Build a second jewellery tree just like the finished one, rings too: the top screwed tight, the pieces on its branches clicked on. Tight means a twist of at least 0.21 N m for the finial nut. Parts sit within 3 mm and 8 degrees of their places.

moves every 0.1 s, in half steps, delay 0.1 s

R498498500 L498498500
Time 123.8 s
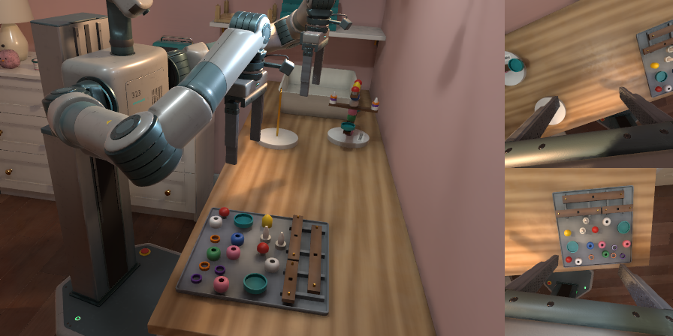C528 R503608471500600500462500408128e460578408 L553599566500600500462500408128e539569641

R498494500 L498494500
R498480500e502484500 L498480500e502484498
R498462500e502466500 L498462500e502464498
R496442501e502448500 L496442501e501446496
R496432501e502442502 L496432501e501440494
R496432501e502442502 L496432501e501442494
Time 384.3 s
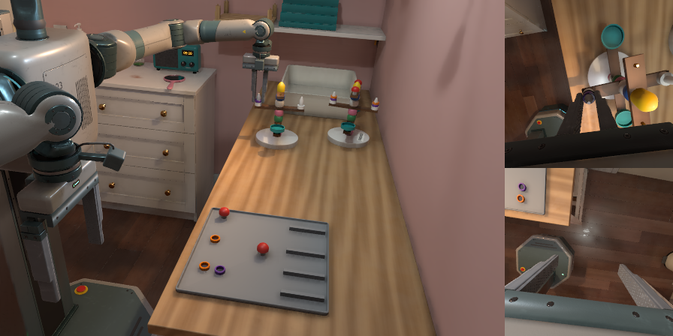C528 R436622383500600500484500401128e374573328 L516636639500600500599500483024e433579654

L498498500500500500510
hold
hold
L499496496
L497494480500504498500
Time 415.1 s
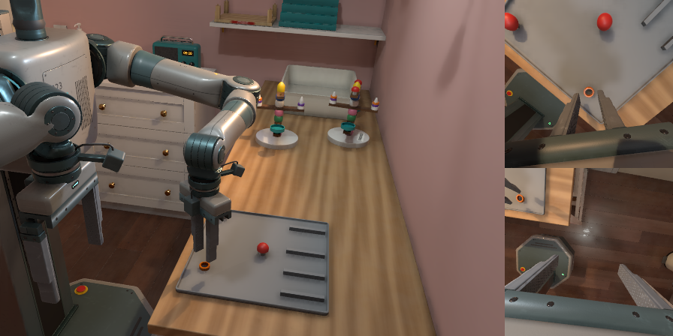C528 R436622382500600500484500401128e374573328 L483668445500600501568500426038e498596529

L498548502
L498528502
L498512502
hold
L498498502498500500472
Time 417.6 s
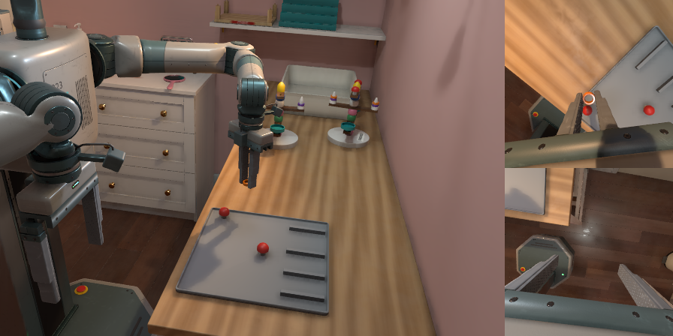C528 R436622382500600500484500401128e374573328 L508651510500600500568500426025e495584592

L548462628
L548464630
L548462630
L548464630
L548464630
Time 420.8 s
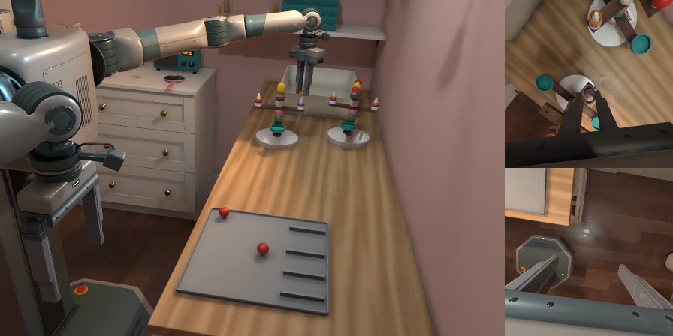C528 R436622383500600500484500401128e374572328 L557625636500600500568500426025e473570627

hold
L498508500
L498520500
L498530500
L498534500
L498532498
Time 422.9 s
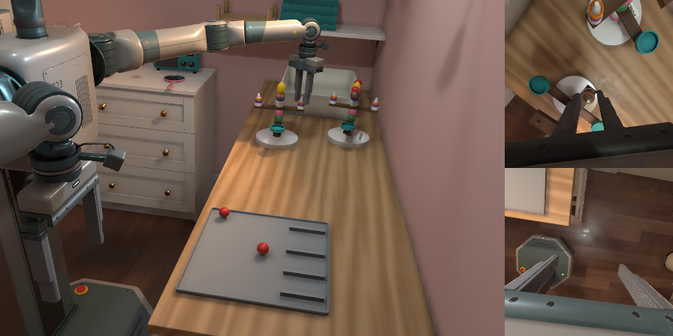C528 R436622383500600500484500401128e374572328 L558633636500600500568500426035e473574628

L486464452
L478478418
L473490391
L469500373
L468506368498500500507
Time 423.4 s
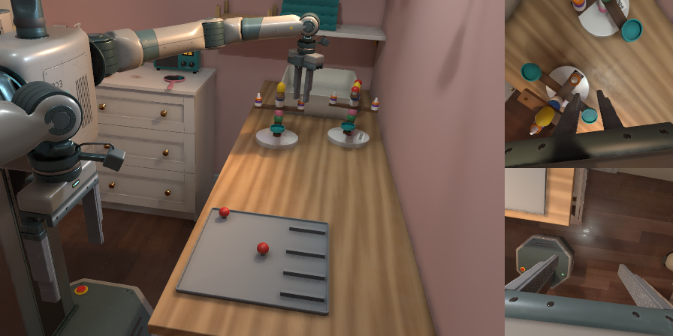C528 R436622383500600500484500401128e374572328 L554627619500600501568500426035e470572631

L465510366e507504495
L467512364
L467516364
L467518364
L467520366
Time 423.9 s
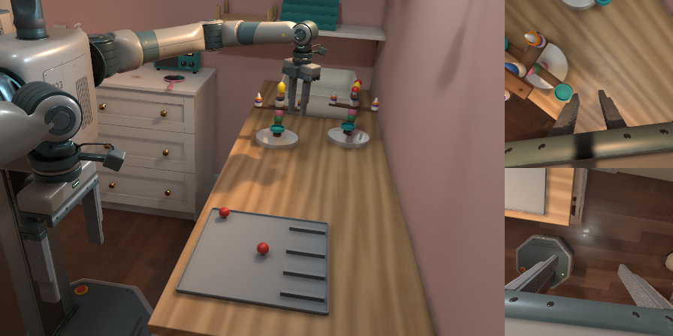C528 R436622383500600500484500401128e374573328 L547631591501600501568500426042e472574629

L467520366
L467520366
L468522368e541508453
L468522368e542506448
L468522368e545504442
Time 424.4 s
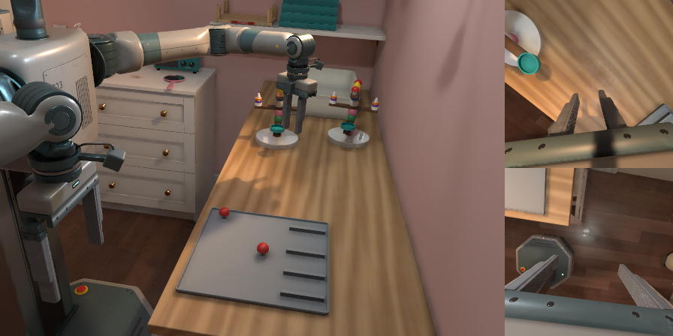C528 R436622383500600500484500401128e374573328 L541635562500600501568500426042e479576621

L468522370
L468524370
L468526370
L468526370
L468526370
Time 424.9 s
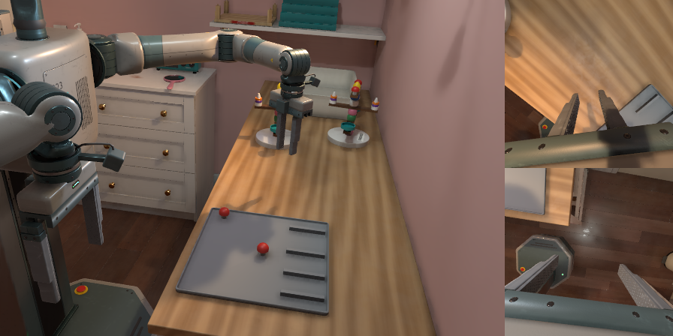C528 R436622382500600500484500401128e374573328 L535640537500600500568500426042e487577610

L468526370
L468528370
L468528370e540510398
L468528371e535514395
L468528371e531512393
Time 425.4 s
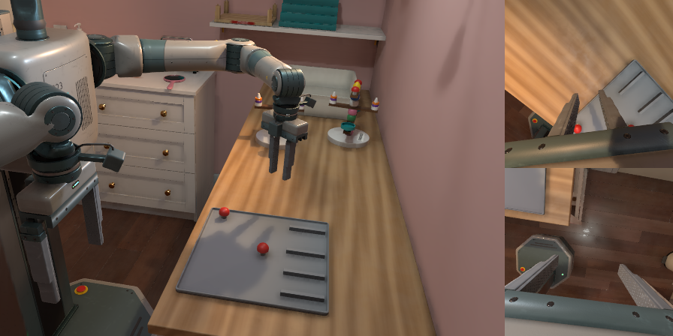C528 R436622382500600500484500401128e374573328 L528647507500600501568500426042e498581586

L468528371e526522388
L468532371e521524385
L468530371e517520382
L469534373e511520383
L469534375e505522384
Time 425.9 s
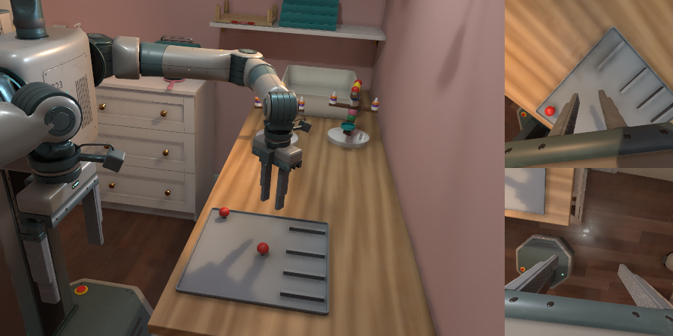C528 R436622382500600500484500401128e374573328 L522654479500600501568501426042e502585562

L472532383e499526387
L476530405
L482526432
L490516463
hold
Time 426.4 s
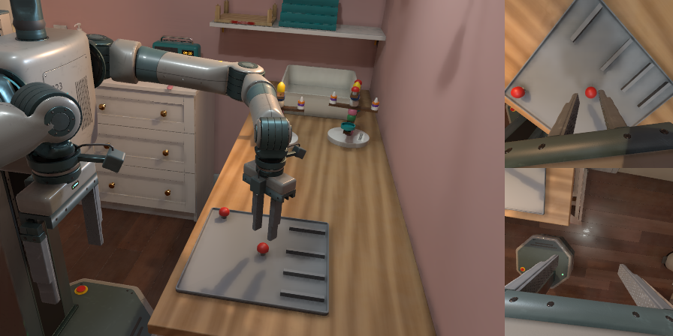C528 R436622382500600500484500401128e374573328 L518660460500600500568500426042e502589543

hold
hold
hold
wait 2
L499498504
L499498506
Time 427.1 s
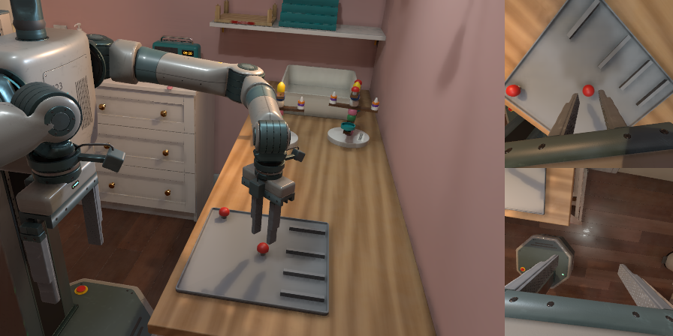C528 R436622382500600500484500401128e374573328 L518661459500600500568500426042e502589543

hold
hold
hold
hold
L498510502
L498526502
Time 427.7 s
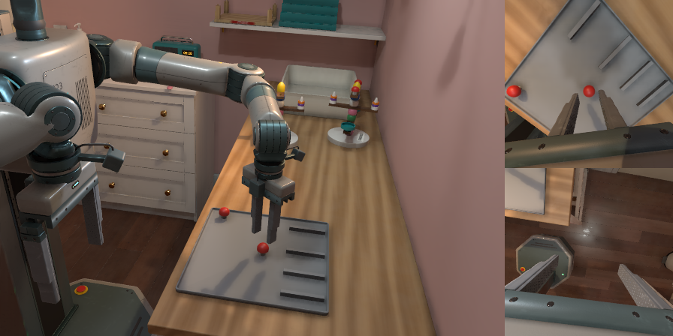C528 R436622382500600500484500401128e374573328 L518661460500600500568500426042e502589544

L498546502
L500558502
L498554500500500500500
L498544500
L498524500
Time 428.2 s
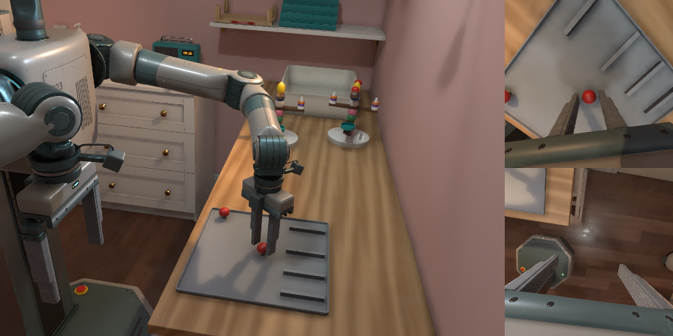C528 R436622382500600500484500401128e374573328 L518671460500600500568500426042e501595543

hold
L498500502
L498498502500500500472
hold
hold
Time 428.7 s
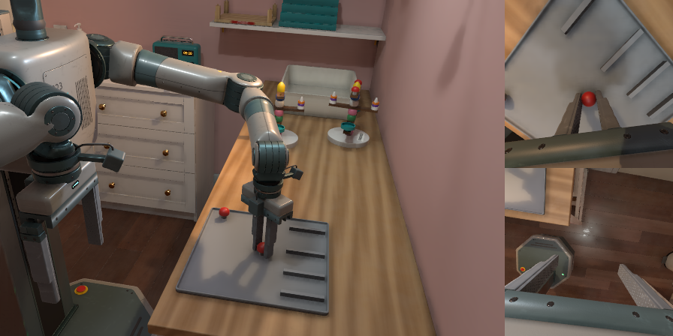C528 R436622382500600500484500401128e374573328 L518673460500600500568500426029e501596543

hold
L499496504
L501484518
L502472536500496500500
L505456568500494500500
L508446594500490500500
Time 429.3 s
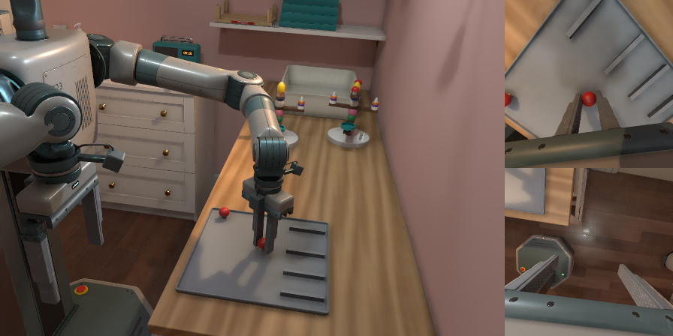C528 R436622382500600500484500401128e374573328 L518669465500600500569500427028e501594548

L511442616500488500500
L513440624500488500500
L511442626500488502500
L511442626500488502500
L511442628500488502500
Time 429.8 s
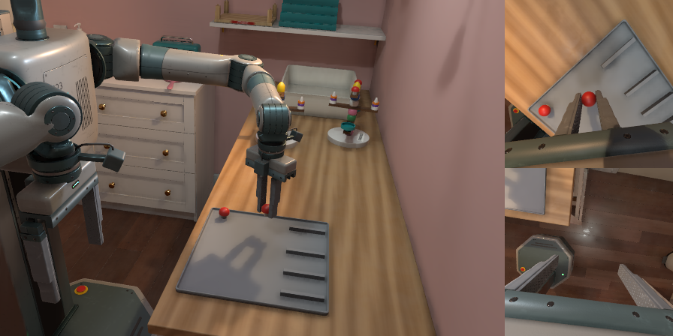C528 R436622382500600500484500401128e374573328 L521657489500600500575499434028e501587572

L511444628500488502500
L511444628502488500500
L512446630502488502500
L512446630502488500500
L512446630500486502500
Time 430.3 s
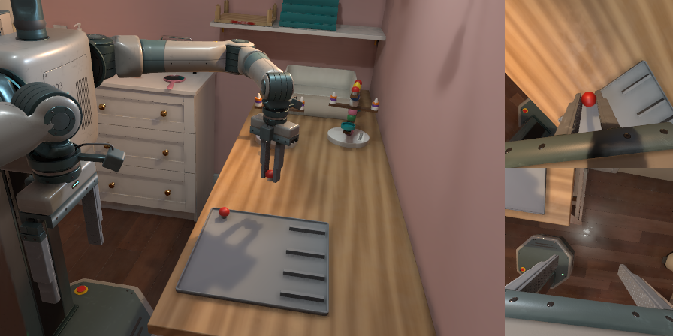C528 R436622382500600500484500401128e374573328 L524646516500600500580500440028e494581596

L512448630500486500500e451470595
L512450630500486500500e449470592
L512450630500488500500
L512450630502488500500
L512450630502488502500
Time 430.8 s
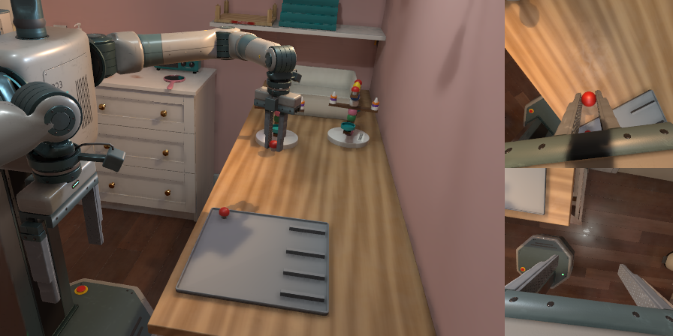C528 R436622382500600500484500401128e374573328 L527635543500600500586500448028e483575616

L512450630502488500500
L512450630500486500500
L512454630500486500500
L512452630500486500500
L512454632502488500500
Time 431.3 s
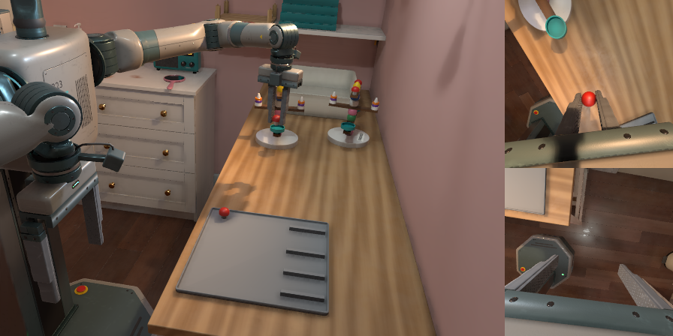C528 R436622383500600500484500401128e374573328 L530625571500600499590500457028e470572630

L512456632502488500500
L512456632502488500500
L512456632502486500500e461484531
L512458632502486500500e464484526
L512462632502486500500e469484521
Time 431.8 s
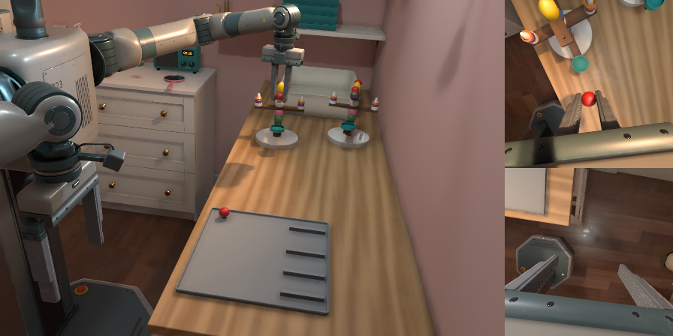C528 R436622383500600500484500401128e374573328 L533616598500600500594500466028e460570639

L512462632502488500500
L512464632502488500500
L512466634502486500500
L513472636502486500500
L513478636502486500500
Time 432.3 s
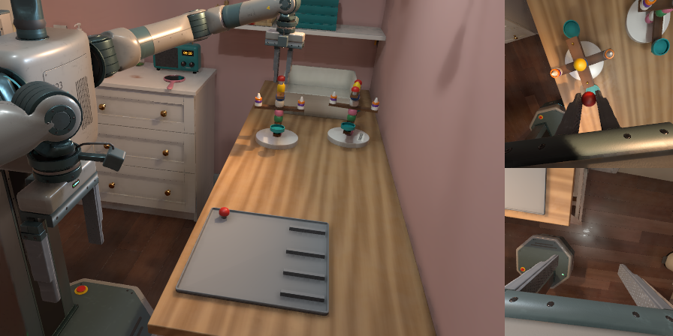C528 R436622383500600500484500401128e374573328 L536609626499600499597500475028e456568641

L512490630502488500500
L512502620504488497500
L509518590
L506528558504494499500
L501524528
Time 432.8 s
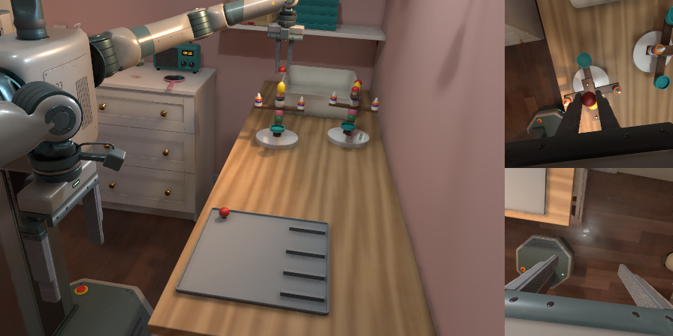C528 R436622383500600500484500401128e374573328 L538611649500600500598500482028e457567641

L500512510
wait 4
L498498498
L497498496
hold
hold
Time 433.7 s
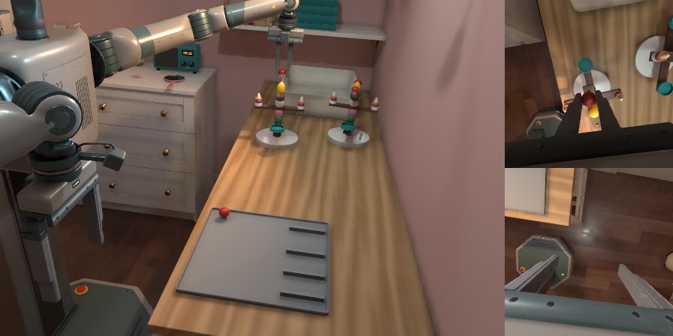C528 R436622383500600500484500401128e374573328 L538613650499600500599501483028e457568641

hold
L498512498500500498500
L497528496
L495540497498500498500
L498540498498500498500
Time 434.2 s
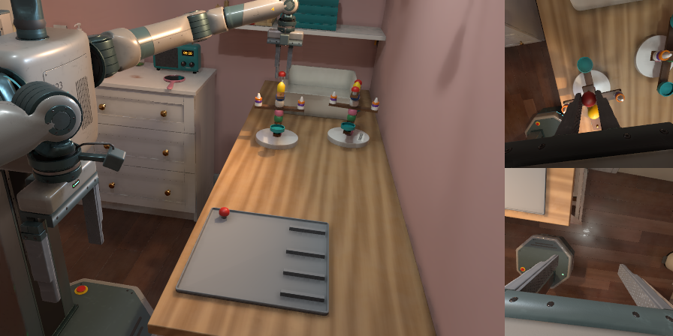C528 R436622383500600500484500401128e374573328 L538616650500600500598500483028e456570642

L498532498
L498522500
hold
hold
L498500498
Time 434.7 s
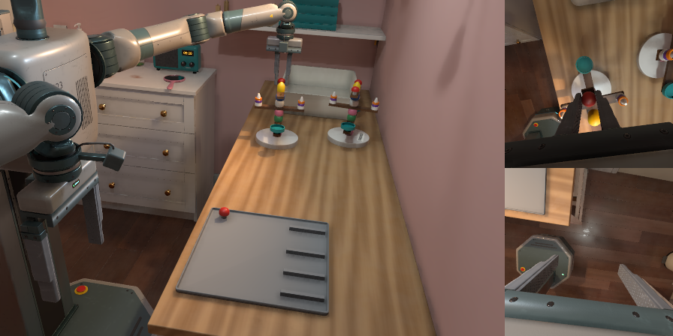C528 R436622383500600500484500401128e374573328 L538621650501600500599499483028e455572643

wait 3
L498500498
L498504498
L498506498
L498506498
L498504498
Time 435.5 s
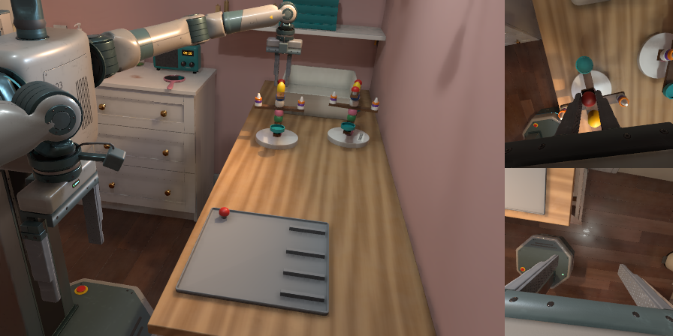C528 R436622383500600500484500401128e374573328 L538622650501600500599499483028e454572643

hold
hold
L498500498
L498498498500500500514
L498498498500500500510
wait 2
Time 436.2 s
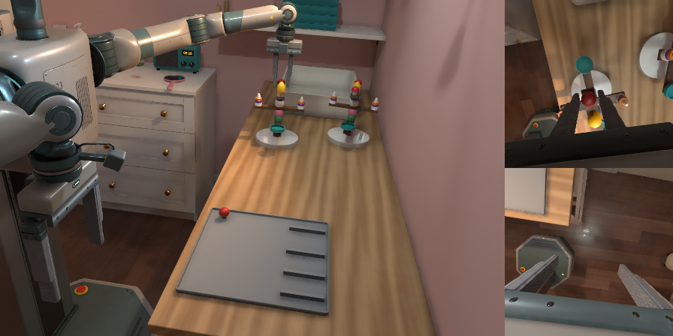C528 R436622383500600500484500401128e374573328 L538623650500600500599500483038e455572643

L496494499
L495476495
L493456485500502500500
L487438460500504500500
L478436429500506500500e490476504
